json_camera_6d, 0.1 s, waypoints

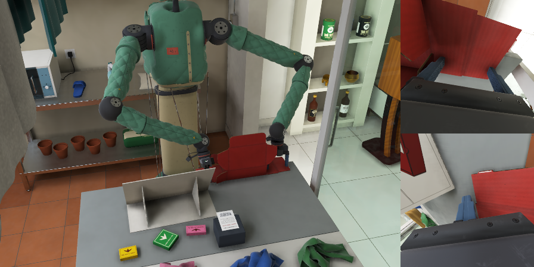R 48 246 2044, 21 98 3, -12 0 99, 0. L 427 179 2153, 6 93 36, 98 -12 15, 100. Base. Camera 2138, -2 -83 -55
{"right": {"position": [0.048, 0.246, 2.044], "rotation": [-0.970, 0.210, -0.118, -0.121, -0.002, 0.993], "gripper": 0.000}, "left": {"position": [0.427, 0.179, 2.153], "rotation": [-0.181, -0.349, 0.919, 0.982, -0.120, 0.147], "gripper": 0.100}, "base": [0.000, 0.000, 0.000]}

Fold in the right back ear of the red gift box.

{"right": {"position": [0.077, 0.251, 2.000], "rotation": [-0.818, 0.561, 0.127, 0.078, -0.111, 0.991], "gripper": 0.000}, "left": {"position": [0.427, 0.186, 2.160], "rotation": [-0.186, -0.348, 0.919, 0.981, -0.121, 0.152], "gripper": 0.101}, "base": [0.000, 0.000, 0.000]}
